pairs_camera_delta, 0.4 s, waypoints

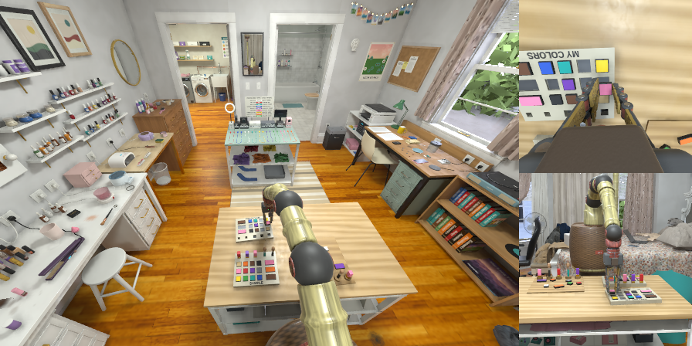R 61 343 1236, 1 79 61, 99 -9 10, 27. Base. Camera 1091, 0 -79 -62

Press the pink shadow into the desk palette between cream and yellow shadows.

position x=-7 y=+5 z=+7 rotation rx=+0.1 ry=-0.1 rz=+0.4 grip=-9 | base forward=+1 left=+0 turn_left=+0.0
